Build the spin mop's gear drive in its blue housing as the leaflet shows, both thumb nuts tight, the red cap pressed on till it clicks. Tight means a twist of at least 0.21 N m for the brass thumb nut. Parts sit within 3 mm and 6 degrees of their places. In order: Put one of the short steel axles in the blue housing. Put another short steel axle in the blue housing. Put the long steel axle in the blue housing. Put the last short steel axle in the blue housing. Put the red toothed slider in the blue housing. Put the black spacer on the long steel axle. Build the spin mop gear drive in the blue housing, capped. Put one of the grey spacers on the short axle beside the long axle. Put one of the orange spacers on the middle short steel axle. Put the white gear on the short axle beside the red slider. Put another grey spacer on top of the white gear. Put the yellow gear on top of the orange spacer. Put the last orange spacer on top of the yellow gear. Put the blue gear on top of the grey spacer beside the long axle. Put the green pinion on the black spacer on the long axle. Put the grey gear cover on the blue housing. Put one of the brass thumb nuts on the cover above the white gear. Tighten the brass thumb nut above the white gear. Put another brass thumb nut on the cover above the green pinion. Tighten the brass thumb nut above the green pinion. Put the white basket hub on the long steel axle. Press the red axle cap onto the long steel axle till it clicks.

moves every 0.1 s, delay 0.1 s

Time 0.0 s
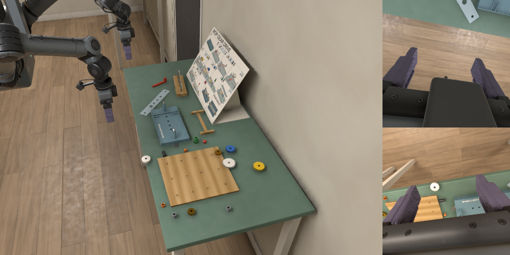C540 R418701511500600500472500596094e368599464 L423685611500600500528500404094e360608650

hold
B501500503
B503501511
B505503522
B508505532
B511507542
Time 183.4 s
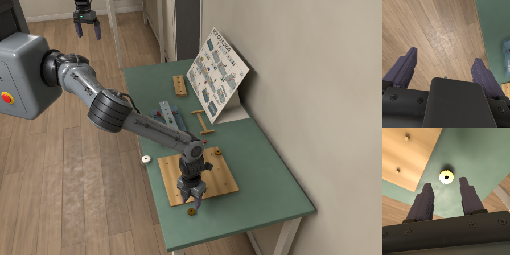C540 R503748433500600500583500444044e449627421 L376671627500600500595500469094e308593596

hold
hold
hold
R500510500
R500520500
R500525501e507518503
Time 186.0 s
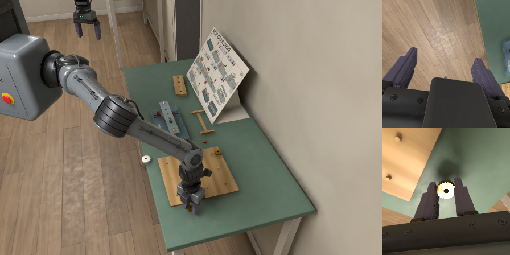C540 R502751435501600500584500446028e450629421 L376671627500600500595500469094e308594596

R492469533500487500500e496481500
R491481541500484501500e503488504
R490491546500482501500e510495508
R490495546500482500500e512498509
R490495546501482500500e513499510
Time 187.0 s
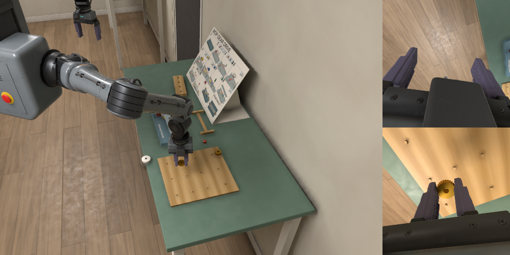C540 R491739482500600500600500508028e461624432 L376671627500600500595500469094e308593596

R490496545500482501500
R490495546500482500500
R489496545500482500500
R490496545500482500500
R490495546500482500500
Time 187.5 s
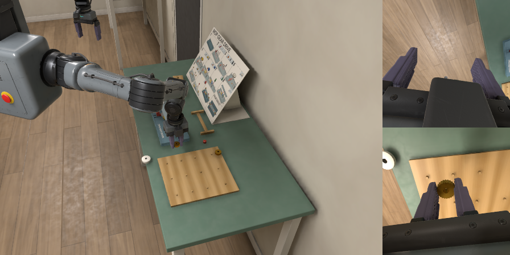C540 R485736507500600500591500542028e473629446 L376671627500600500595500469094e308593596

R489495546500482500500
R489496545500483500500
R490496545500483500500
R490495545500482500500
R490495545500482500500
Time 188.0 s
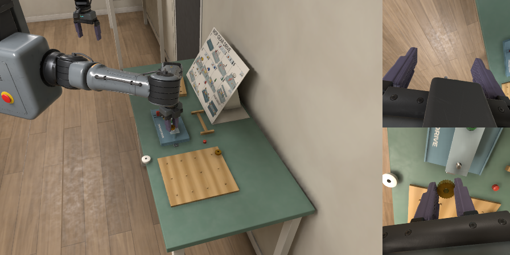C540 R479734533500600500571500570028e483638465 L376671627500600500595500469094e308593596

R490496545500482500500
R490496546500482500500
R490495546501482500500
R490495545500482500500e503508543
R490496545500482500500e501503546
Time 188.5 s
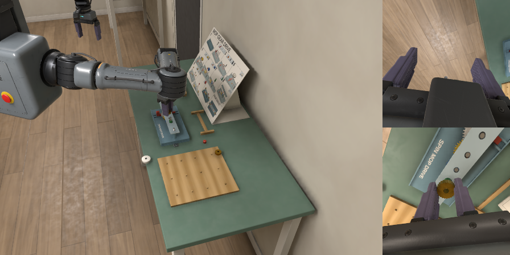C540 R473732558499600500542501591028e486645489 L376671627500600500595500469094e308593596

R490495546500482499500e498498546
R489495545500482500500e495493547
R490497545500483500500e493486547
R491502542501484500500e491484543
R492507536501485500500e490489538
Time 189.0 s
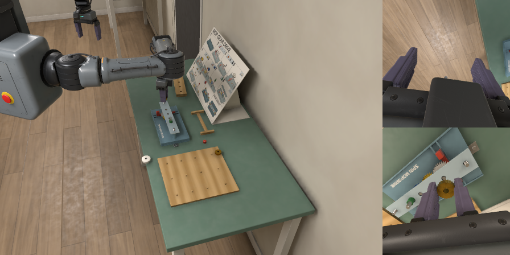C540 R468730583499600500510501600028e483641515 L376671627500600500595500469094e308594596

R494515525500490499500e490495530
R497522512500495499500e493500518
R499516503e498500508
R501508500
hold
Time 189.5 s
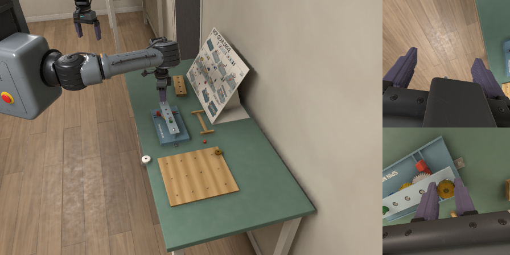C540 R466738590500600500500500600028e480639524 L376671627500600500595500469094e308593596

hold
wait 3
R500501500
R500503500
R500504500
R501504500
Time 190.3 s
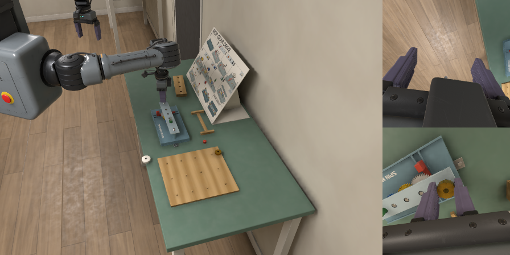C540 R466739590500600500500500600028e480640524 L376671627500600500595500469094e308593596

R501504500
R500505500
R500505500
R500505500
R500503500
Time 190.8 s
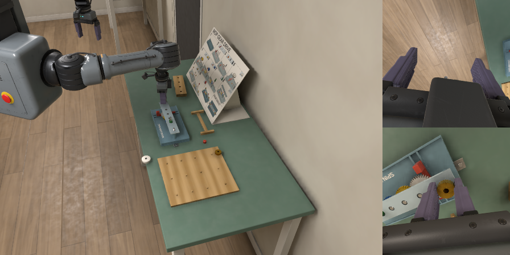C540 R467742590500600500500500600028e479641525 L376671627500600500595500469094e308593596

hold
R499500500500500501500
hold
hold
R500500500500523500500
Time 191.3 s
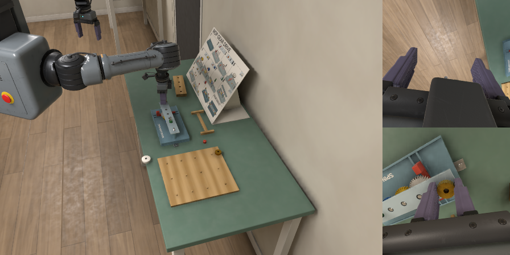C540 R467742590499600500500500600028e479641525 L376671627500600500595500469094e308593596

R500500500500547500500
R500500500500554500500
R500500501500554500500
R499500501500554500500
R500500501500554500500e500504498
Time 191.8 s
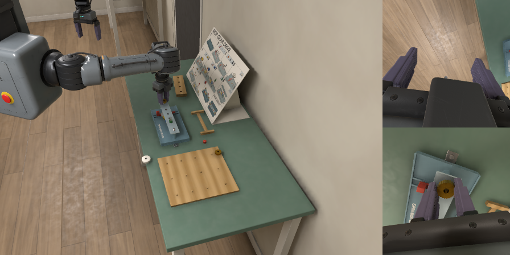C540 R467743590500600500583500556028e480646523 L376671627500600500595500469094e308593596

R500500501500554500500
R500500501500555500500
R500500501501555500500
R500500501501554500500
R500500500500554501500
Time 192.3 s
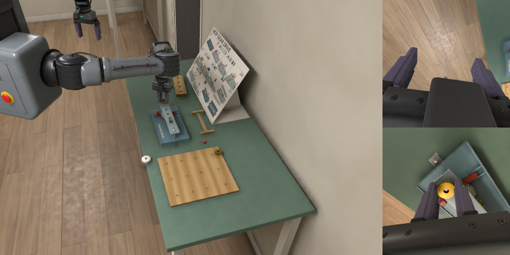C540 R467743590500600500590500457028e480649522 L376671627500600500595500469094e308593596

R500500500500555501500e500503499
R500500500500555500500
R500500500500554500500e500497501
R500500500501554500500
R500500500500555500500e500501499
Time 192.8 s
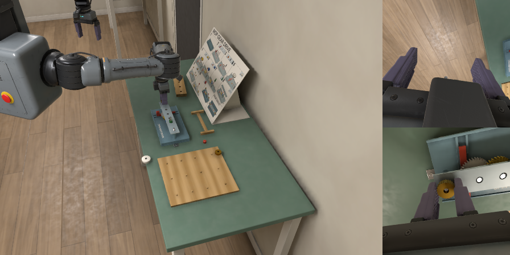C540 R467743590501600500508500400028e480650522 L376671627500600500595500469094e308593596

R500500500501555500500e501497499
R500500500501554500500
R500500500500554501500e500501499
R500500499500555501500e500497501
R500500499500555500500
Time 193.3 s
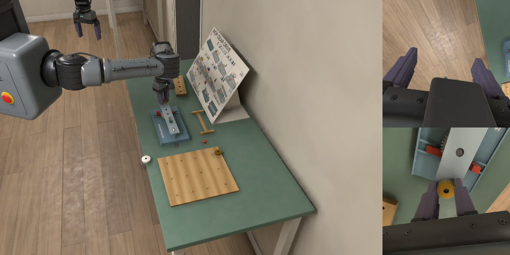C540 R467743590500600500417500444028e480649522 L376671627500600500595500469094e308593596

R500500499500554500500e500502500
R500500499500554501500e500499502
R499500499500555501500
R499500500500555501500
R499500500500554501500e500503499
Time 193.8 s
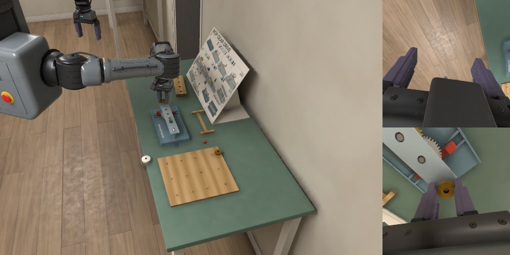C540 R467743590500600500410500543028e480651522 L376671627500600500595500469094e308593596

R499500500500554501500
R499500500500551501510
R499500500500532500509
R499500500500511500500
hold
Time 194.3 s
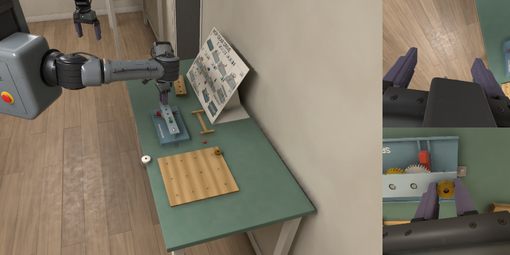C540 R467743590500600499460501591028e479653522 L376671627500600500595500469094e308593596

hold
hold
hold
hold
hold
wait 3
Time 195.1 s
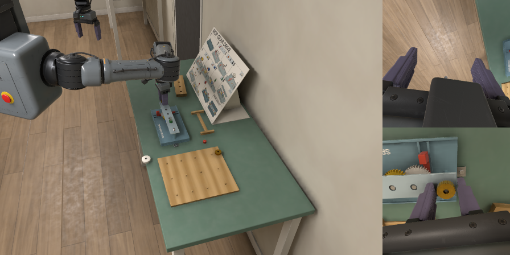C540 R466743590500600499459501591037e479653522 L376671627500600500595500469094e308593596

R500500500500477500500
R501500499500455500500
R501500499500448500500e501492501
R500500500500447500500
R500499501500447500500
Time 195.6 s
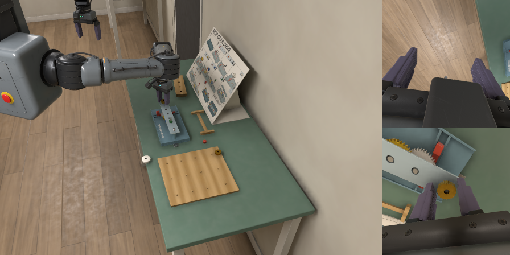C540 R467743590500600500408500539037e480650522 L376671627500600500595500469094e308593596

R500500500500447500500
R500500500500447500500e500494503
R501501499500447500500
R501500500500447500500
R500500500500447500500e500492502
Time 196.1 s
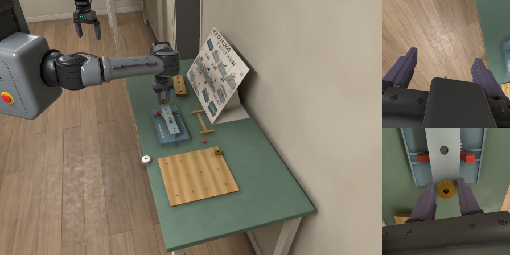C540 R467743589500600499419500442037e480647523 L376671627500600500595500469094e308593596

R500499501500447500500
R500500500500447499500
R500500500500447499500
R500500500500447500500e500493501
R500500501500447500500
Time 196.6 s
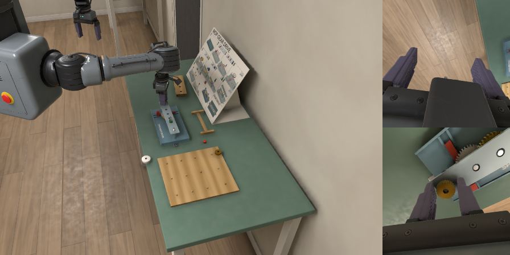C540 R467743590501600500507500400037e480643524 L376671627500600500595500469094e308594596

R500500500500447500500
R499500500500447500500e499490503
R500500501500447500500
R500500500500447500500
R500500499500448500500
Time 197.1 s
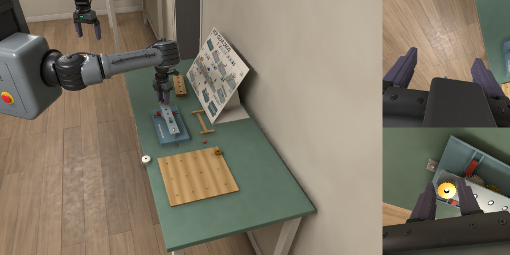C540 R467743590500600500589500454037e479639526 L376671627500600500595500469094e308593596

R500500500500447500500
R500500501500447500500e499490504
R500500500500447500500
R500499500500447500500
R500500499500447500500e500498500
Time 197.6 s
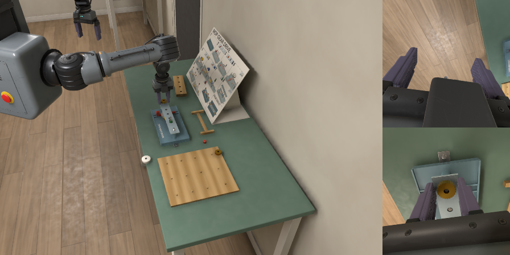C540 R467743590500600500586500551037e478635528 L376671627500600500595500469094e308593596

R499500500500451500463
R500500499500470500500
R500499501500490500500
R500500500
R500500500500500500500
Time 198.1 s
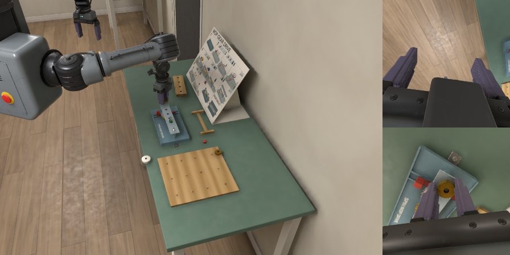C540 R467743590500600500553500585028e478634528 L376671627500600500595500469094e308593596

hold
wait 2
R500501500500522500500
R500501500500545500500
R500501500500552500500
R500501500500552500500
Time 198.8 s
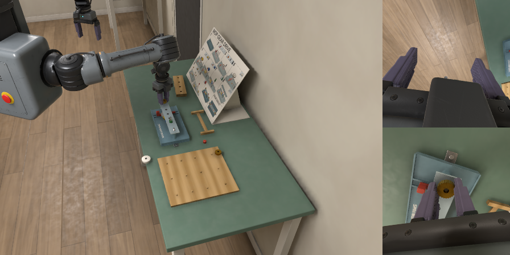C540 R467743590500600500584500555028e479637527 L376671627500600500595500469094e308593596

R500501500500553500500
R500501500500553500500
R500501500501552500500e502505498
R500501500501552500500
R500501500500553500500
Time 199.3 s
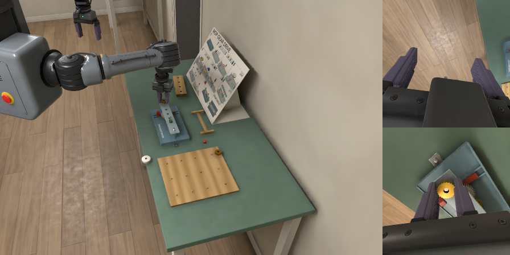C540 R467743590500600500591500459028e479641525 L376671627500600500595500469094e308594596

R500501500500553500500
R499501500500552501500
R499501500500552500500e500506497
R499501500500552500500
R499501500500552501500
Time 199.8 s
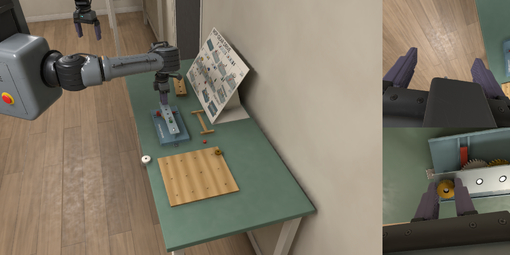C540 R467743590501600500513500401028e480645524 L376671627500600500595500469094e308593596

R499501500501553500500e500505499
R500501500500553500500
R499501500500552501500
R499501500501552500500
R499501500501552500500
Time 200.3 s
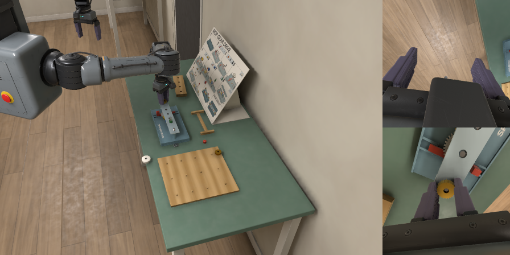C540 R467743590501600499423500436028e479649523 L376671627500600500595500469094e308593596

R500501500500552500500e500503499
R500501500500552500500
R500501500501553500500e501498498
R500501500501553500500
R500501500500552500500
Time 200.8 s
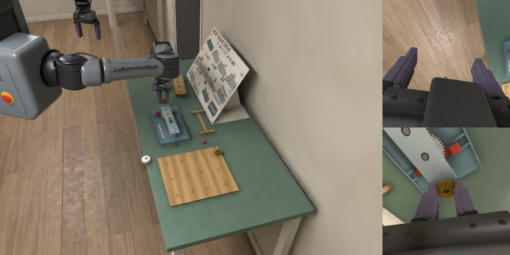C540 R467743590500600499405500531028e480650523 L376671627500600500595500469094e308593596

R500501500500552500500e500503498
R500501500500549500510
R500501500500530500509
R500501500501510500500
hold
